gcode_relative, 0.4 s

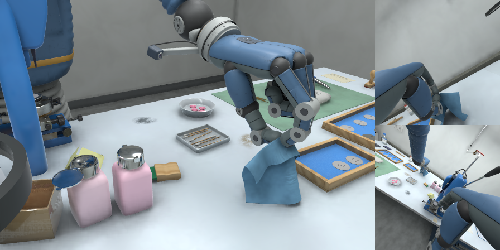R 416 -11 254, 0 0 -100, 100 0 0, 154, tips 26 -17 196, 37 167 199, 7 168 200, -22 168 194. L 1044 311 100, 52 7 -85, -84 -11 -53, 0, tips 30 -63 175, 33 -88 178, 11 -72 101, -19 -69 90. Camera 1313 -66 346, -74 50 -44, 55 84 3

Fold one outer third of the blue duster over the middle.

T1 G91 G1 X-0.5 Y0.0 Z0.2
T2 G91 G1 X0.1 Y-0.4 Z0.1 A0.0 B0.0 C0.0 S0.2
